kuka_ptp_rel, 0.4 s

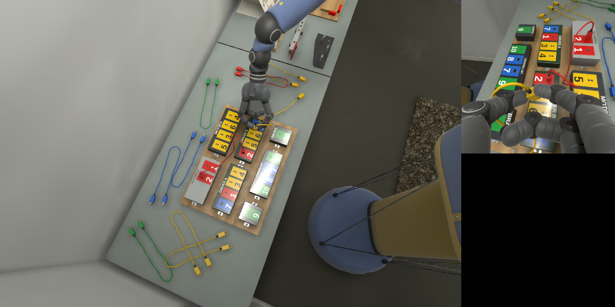R joints 70 67 -95 102 -44 19 142, 682 -323 1007, 6 64 -76, 96 -24 -13, 0, tips 0 -27 173, 15 2 169, -15 -26 118. Torso joints 940. Base. Camera 703 134 2005, 6 -32 -95, -100 -4 -5

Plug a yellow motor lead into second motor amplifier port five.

PTP_REL {A1 -6.32, A2 -1.20, A3 1.61, A4 -0.54, A5 8.99, A6 -5.74, A7 20.38}
